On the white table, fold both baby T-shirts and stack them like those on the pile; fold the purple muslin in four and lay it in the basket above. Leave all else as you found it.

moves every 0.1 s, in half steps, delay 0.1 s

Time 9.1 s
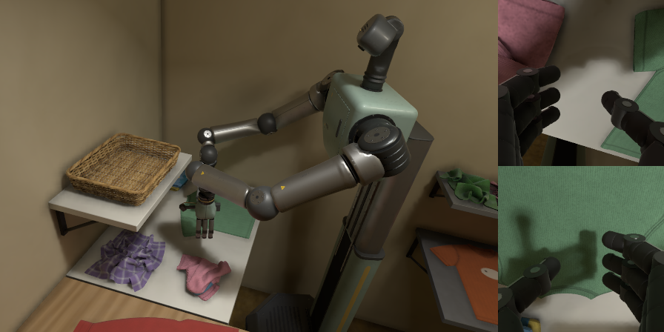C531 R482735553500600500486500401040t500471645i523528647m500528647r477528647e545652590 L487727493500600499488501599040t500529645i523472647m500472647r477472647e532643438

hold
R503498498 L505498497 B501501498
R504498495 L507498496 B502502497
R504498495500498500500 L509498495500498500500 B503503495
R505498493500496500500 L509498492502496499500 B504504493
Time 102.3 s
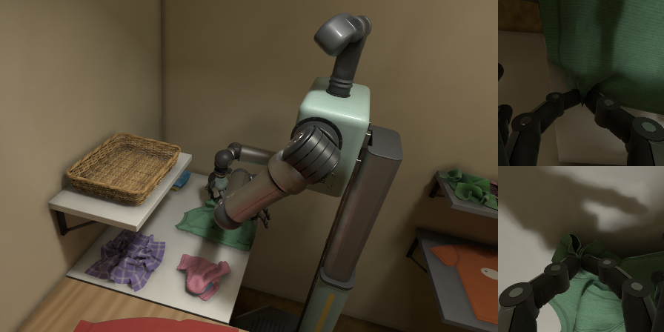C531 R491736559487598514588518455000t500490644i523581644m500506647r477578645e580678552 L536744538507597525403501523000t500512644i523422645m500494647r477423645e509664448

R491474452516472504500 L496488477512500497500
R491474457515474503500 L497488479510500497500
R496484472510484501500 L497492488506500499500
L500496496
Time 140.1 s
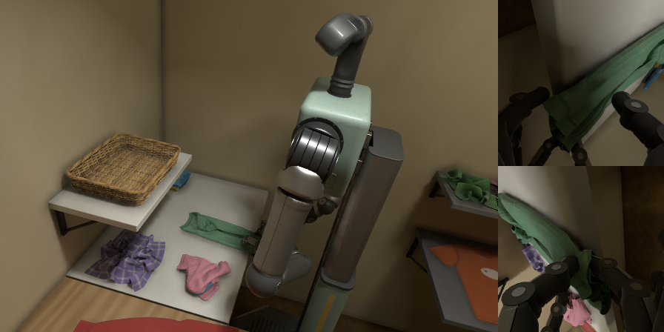C531 R545750520417556497554578469000t500490646i523577645m500508648r477578645e648654552 L535751498449563559432429517060t500540645i523398630m500462647r477397629e535675400

hold
L502498499t500499500m500501500
L504498500t500496500m500504500
L506498499t500495500m500505500
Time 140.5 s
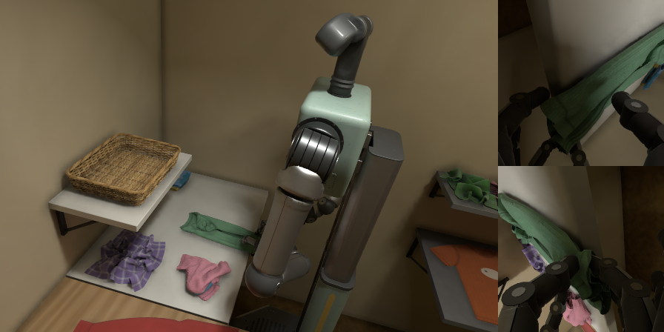C531 R545750520417556497554578469000t500490646i523577645m500508648r477578645e648654552 L535751498449563559432429517060t500539645i523398630m500462647r477397629e534675400

Lt500495500m500505500
L503498498t500495500m500505500
L506498499t500495500m500505500
L506498499t500495500m500505500
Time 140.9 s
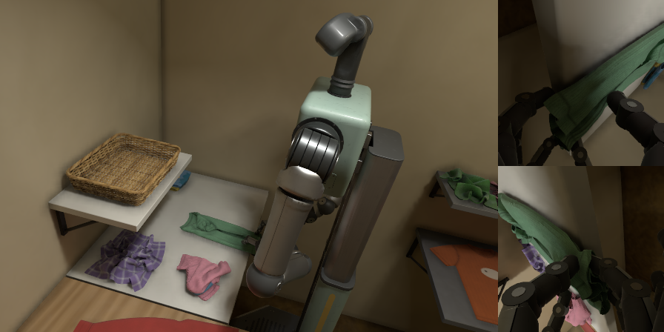C531 R545750520417556497554578469000t500490646i523577645m500508648r477578645e648654552 L536751497449563559432429517049t500534645i523398630m500468647r477397629e535675400

L504498500t500495500m500505500
L503498498t500494500m500505500
L504498500502498499500t500494500m500505500
L503498498t500494500m500505500
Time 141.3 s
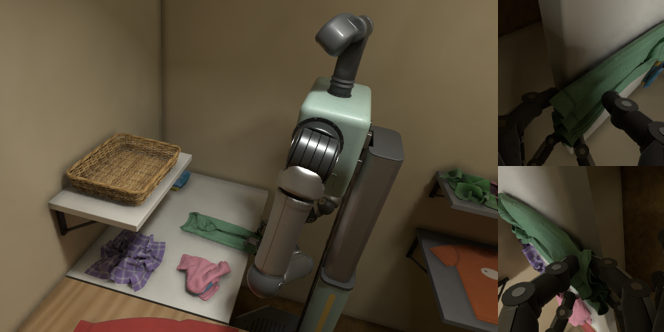C531 R545750520417556497554578469000t500490646i523577645m500508648r477578645e648654552 L537751497449563559432429517037t500528645i523398630m500473647r477397629e536675400

L503498498500500500500t500494500m500505500
L503498498t500494500m500505500
L504498500t500494500m500505500
L504498500t500494500m500505500
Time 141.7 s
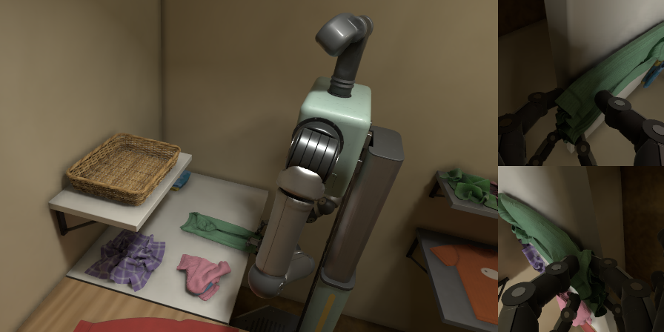C531 R545750520417556497554578469000t500490646i523577645m500508648r477578645e648654552 L538750497449563559431429516025t500522645i523398630m500479647r477397629e536675400

L505498497t500494500m500505500
L505498497t500494500m500505500
L504498500t500494500m500505500
L504498500t500494500m500505500
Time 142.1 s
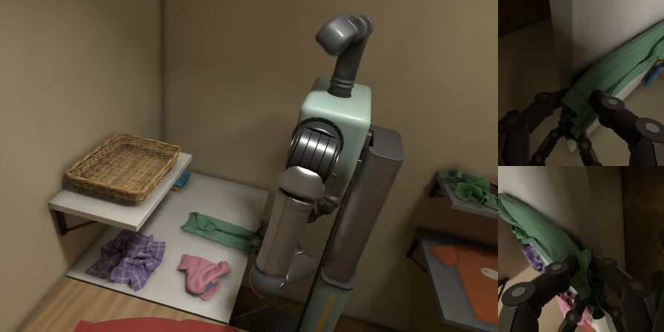C531 R545750520417556497554578469000t500490646i523577645m500508648r477578645e648654552 L539750497449563559431429516013t500515645i523398630m500485647r477397629e537675399

L504498500t500494500m500505500
Lt500494500m500506500
Lt500494500m500506500
Lt500494500m500506500
Lt500493499m500507499
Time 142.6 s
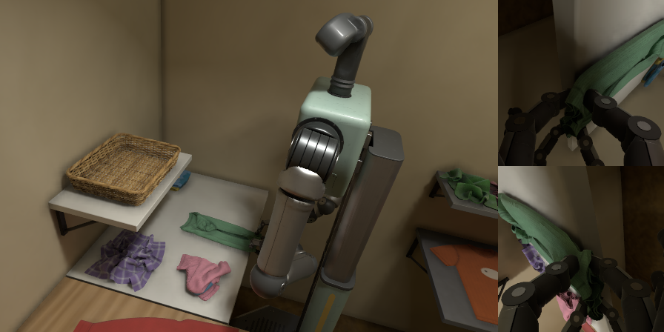C531 R545750520417556497554578469000t500490646i523577645m500508648r477578645e648654552 L540750497449563559431429516002t500509646i523398630m500490648r477397629e538675400

Lt500496498m500505498
Lt500485492i500502502m500522489r500503503
Lt500475485i500506505m500537477r500506505
Lt500468479m500545467
Lt500468480i500506505r500506505
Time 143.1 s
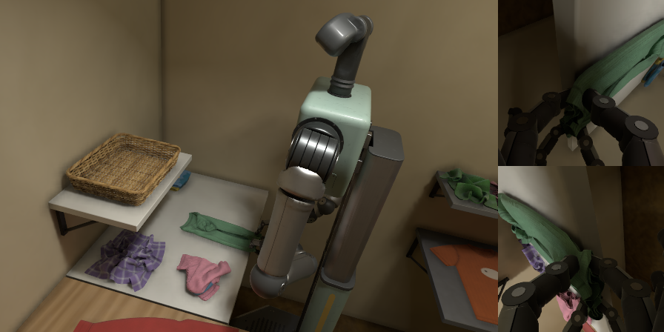C531 R545750520417556497554578469000t500490646i523577645m500508648r477578645e648654552 L540750497449563559431429516001t500509646i523401632m500490648r477401632e538675400

Li500506505r500506505
Li500507505r500507505
Li500506505r500507505
R499498498499500498500 L501498497499500498500r500506504
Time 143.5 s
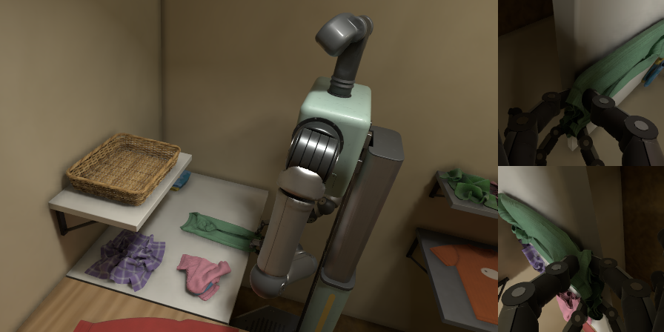C531 R545750520417556497554578469000t500490646i523577645m500508648r477578645e648654552 L540750497449563559431429516000t500508646i523409638m500490648r477408638e538675400

R500490500498500489500 L501490497499500494500i500503502r500506504
R502478499496500481500 L502480499497500488500i500501501
R502474499495500475500 L503476498496500486500
R502474499494500473500 L503474498496500486500
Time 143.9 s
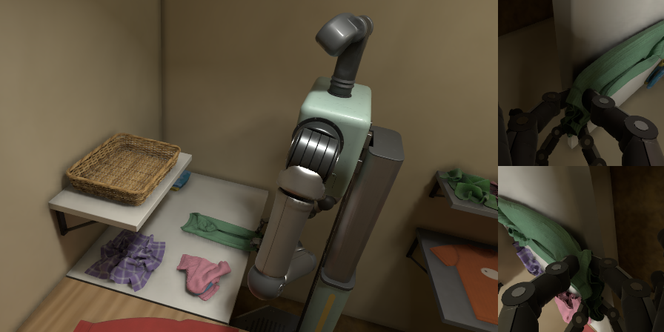C531 R545747520423564495562572468000t500490646i523577645m500508648r477578645e649652554 L541747497453567558427434517000t500508646i523412641m500490648r477414642e536674398

R502474499492500474500 L503474498496500486500
R502472499493500476500 L503474498497500488500
R499470498495500480500 L502470499497500488500e478492490
R498468501496500481500 L498466501497500488500
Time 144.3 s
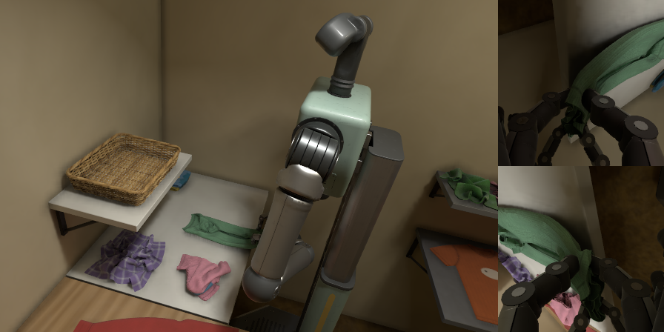C531 R546741519436577492574558465000t500491646i523577645m500508648r477578645e650649558 L542742496460572556421442519000t500508646i523411640m500490648r477415642e532672394

R496466500497500483500 L496466500496500486500
R494466501497500483500 L495466499496500486500
R494466501495500484500e496500509 L494464501497500488500
R496468500495500484500 L496468500497500488500
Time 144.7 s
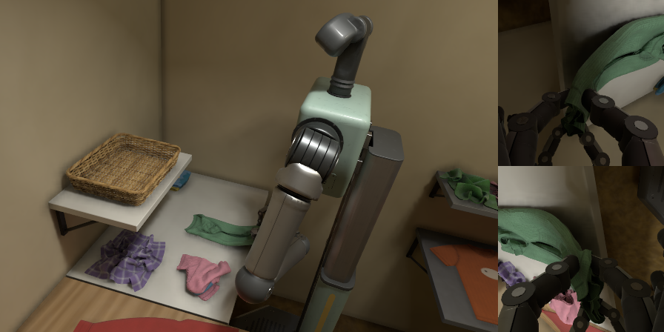C531 R545734520447584490581547464000t500491646i523577645m500508648r477578645e650649561 L541734496468578554415451520000t500508646i523411640m500490648r477415642e527670392

R499480498 L498480501
hold
hold
hold
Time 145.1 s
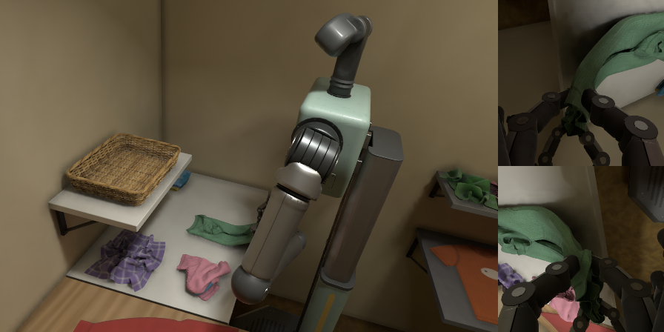C531 R545731520451587489583542463000t500491646i523577645m500508648r477578645e649649563 L540731496471579554413455521000t500508646i523411640m500490648r477415642e525669390

hold
hold
R480488505502502499500 L481488504499500498500
R460478511504502495500 L461478509500500496500
R451474512504502495500 L451474512499500494500
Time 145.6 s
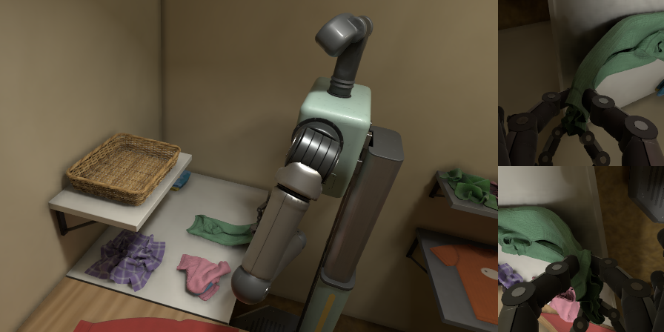C531 R544730520452587489583542463000t500491646i523577645m500508648r477578645e648650562 L539730497472580554413455521000t500508646i523411640m500490648r477415642e524668390

R451474512505504497500 L452474514499500494500
R454474513505504497500 L452474514499500494500
R456476512505502497500e469532483 L454474513
R448480514502500496500e464534482 L451480515499500494500
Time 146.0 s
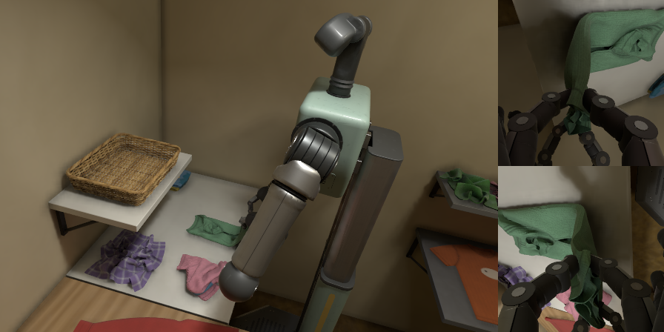C531 R533725523454589493583540462000t500491646i523577645m500508648r477578645e642656560 L529725500475581553411459521000t500508646i523411640m500490648r477415642e516664388

R444486514e462536474 L446486515498500492500
R441490518500498496500e460540451 L442490515498500492500
R441490518500496496500e457544421 L442490515498500492500
R441488518500496496500e448546394 L444490514497500490500
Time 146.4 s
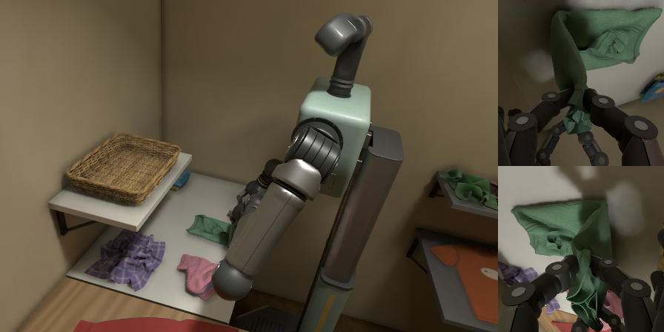C531 R521721526456590494585539463000t500491645i523577645m500508648r477578645e634664553 L517721504478583552410463521000t500508646i523411640m500490648r477415642e512661386

R448490514500498496500e441540391 L450490513497500490500
R468494509e458524427 L469494506
Re485508474 L492498502
R503498501
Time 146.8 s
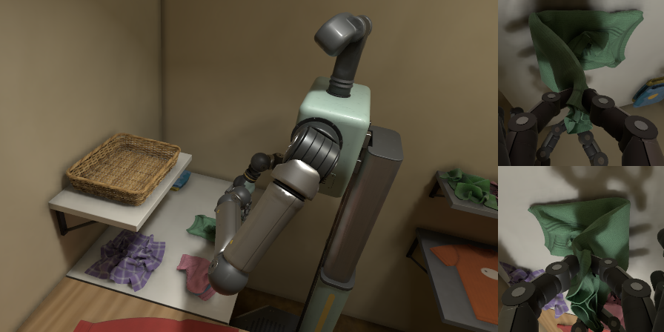C531 R510720530459591494586536464000t500491645i523577645m500508648r477578645e623672534 L506720507482584551408468521000t500508646i523411640m500490648r477415642e510662390

hold
hold
hold
hold
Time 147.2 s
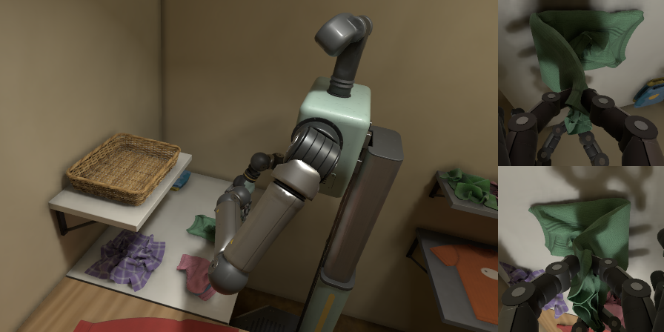C531 R511720530459591494586536465000t500491645i523577645m500508648r477578645e623672533 L506719507482584551408468522000t500508646i523411640m500490648r477415642e510662390

hold
L504498500
hold
hold
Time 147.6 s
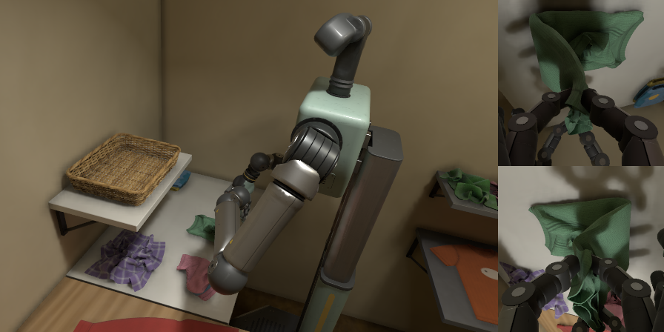C531 R510720530459591494586536465000t500491645i523577645m500508648r477578645e623672533 L506720507483584551408468522000t500508646i523411640m500490648r477415642e510662390

hold
L502500499
Re497502511
Re493502532
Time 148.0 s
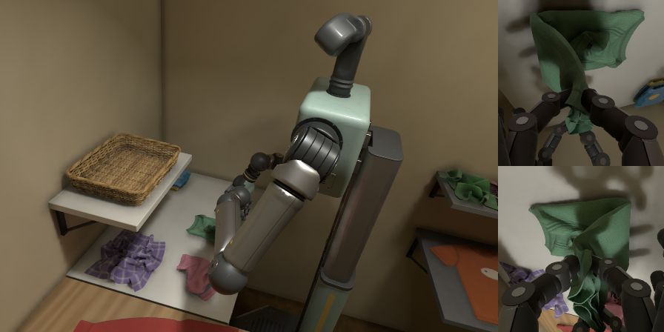C531 R511720530459591494586536464000t500491645i523577645m500508648r477578645e623672533 L506720507483584551408468522000t500508646i523411640m500490648r477415642e510662390

Re490502547
Re486502552
Re483502554
Re481500555
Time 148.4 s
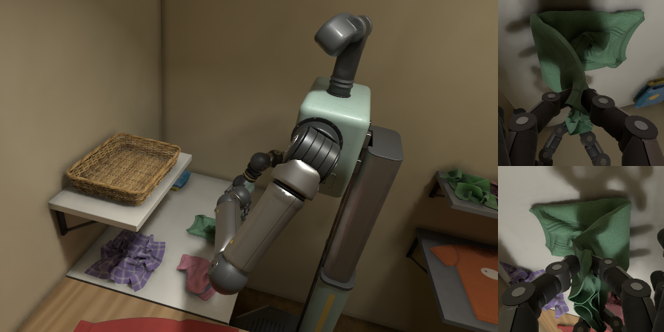C531 R510720530459591494586536464000t500491645i523577645m500508648r477578645e621673543 L506720507483584551408468522000t500508646i523411640m500490648r477415642e510662390

Re478498559
Re476494562
Re472490567
Re468488569
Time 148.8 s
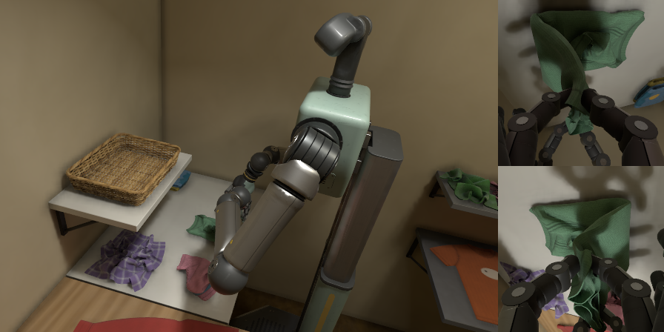C531 R510719530459591494586537464000t500491645i523577645m500508648r477578645e617672557 L506720507482584551408468522000t500508646i523411640m500490648r477415642e510662390

Re466484568
R503500501e462480570
Re458476568
Re456474564
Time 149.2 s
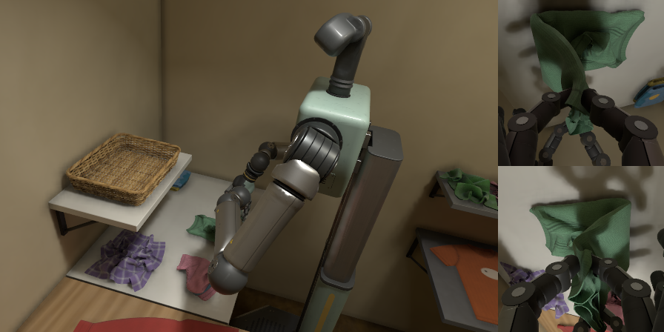C531 R510720530459591494586536464000t500491645i523577645m500508648r477578645e610668573 L506720507483584551408468522000t500508646i523411640m500490648r477415642e510662390

Re454470564
R501500502
hold
hold
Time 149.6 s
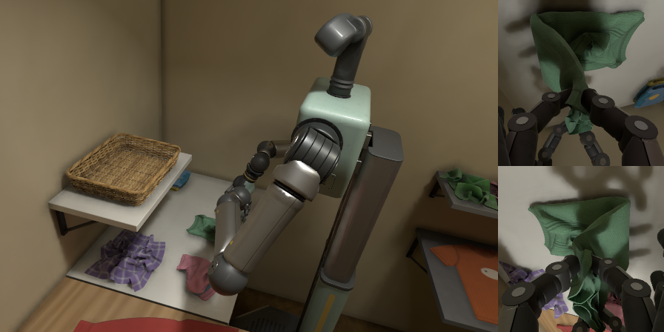C531 R511720529459591494586536465000t500491645i523577645m500508648r477578645e606666579 L506720506483584551408468522000t500508646i523411640m500490648r477415642e510662390

hold
hold
hold
R502498499e511510480
Re524518454
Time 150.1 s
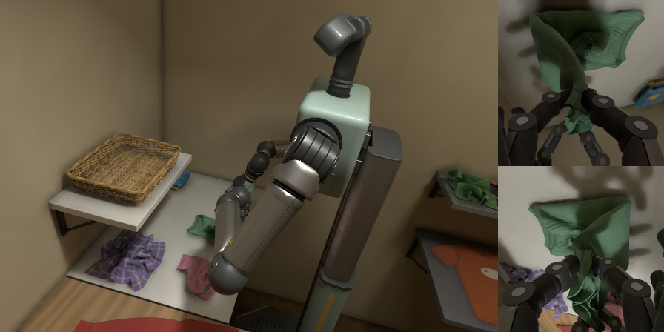C531 R510720529459591494586536465000t500491645i523577645m500508648r477578645e606666579 L506720507483584551408468522000t500508646i523411640m500490648r477415642e510662390

Re532522440
Re534520434
Re528518437
hold
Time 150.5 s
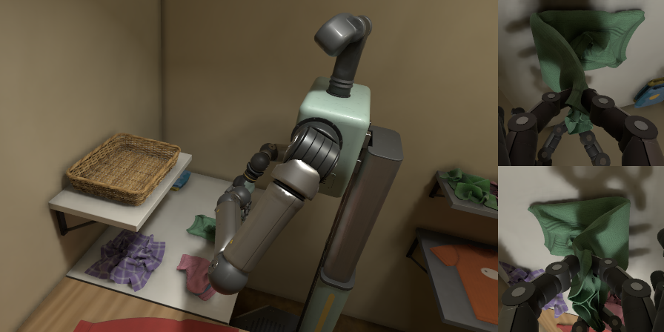C531 R511720529459591493586536465000t500491645i523577645m500508648r477578645e613670567 L507720507483584551408468522000t500508646i523411640m500490648r477415642e510662390

hold
hold
hold
hold
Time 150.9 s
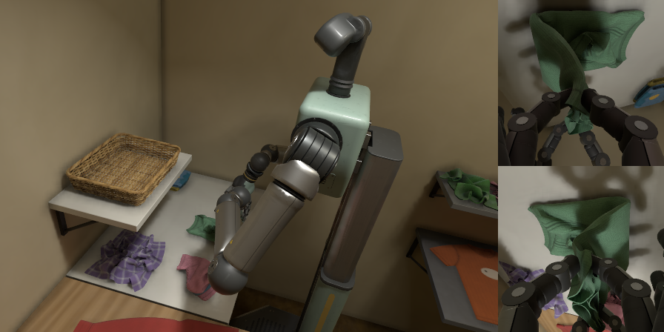C531 R511720529459591494586536465000t500491645i523577645m500508648r477578645e614671563 L506720507483584551408468522000t500508646i523411640m500490648r477415642e510662390

hold
R486502504503502498500 L486502504499500498500
R471506510508502498500 L468506509500500496500
R461508513510500497500 L456506512499500494500
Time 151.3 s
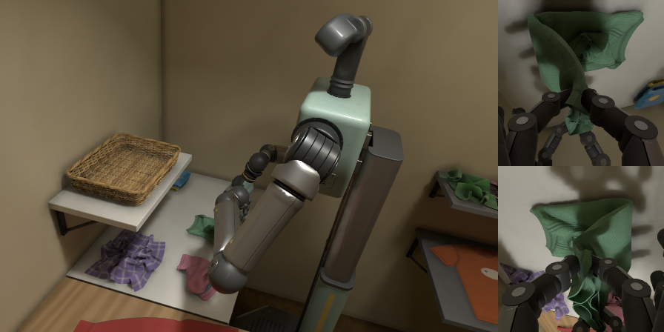C531 R508720530460591495586536464000t500491645i523577645m500508648r477578645e613672562 L504720507483585550408469522000t500508646i523411640m500490648r477415642e510662391

R461510513509500495500 L456506512498502492500
R460512511508500493500 L460510511498502492500
R460514511508498491500 L462512510499500494500
R459514510507496489500 L462514510499500494500
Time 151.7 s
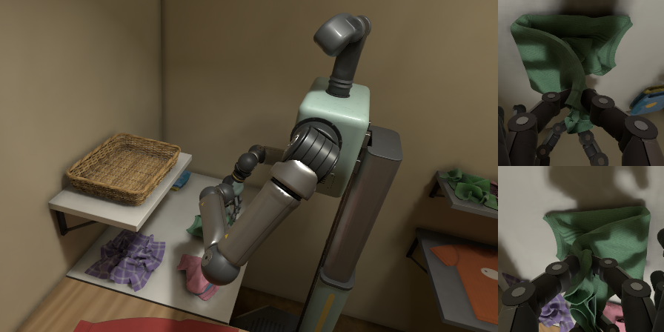C531 R499723533464593501588535467000t500491645i523577645m500508648r477578645e603675558 L495723510488586549406474523000t500508646i523411640m500490648r477415642e506662396

R461514509506496490500 L462514510499500494500
R478508506 L476508507
R495502503
R503498501
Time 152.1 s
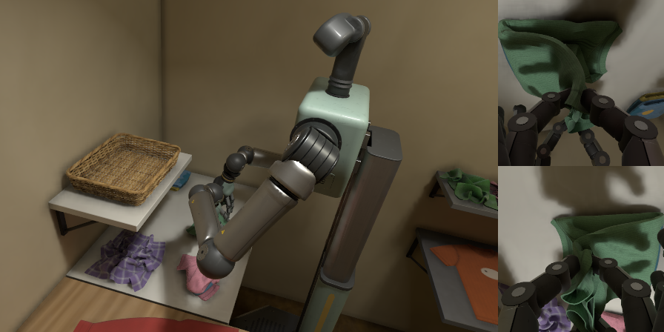C531 R493725535469595504591530470000t500491645i523577645m500508649r477578645e592678549 L488725512491587549405478523000t500508646i523411640m500490648r477415642e503661400

hold
hold
hold
hold
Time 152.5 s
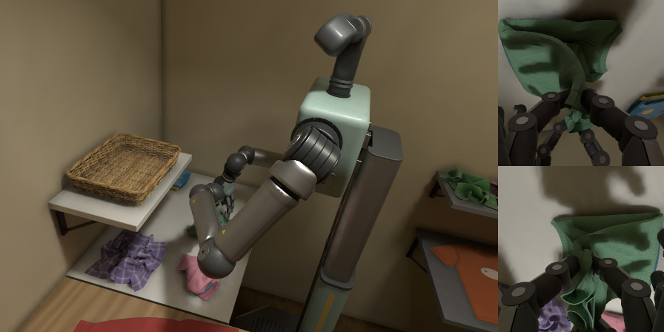C531 R493725535469595504590531470000t500491645i523577645m500508649r477578645e592678549 L489725512491587549405477523000t500508646i523411640m500490648r477415642e503661400

R503498501
hold
hold
hold
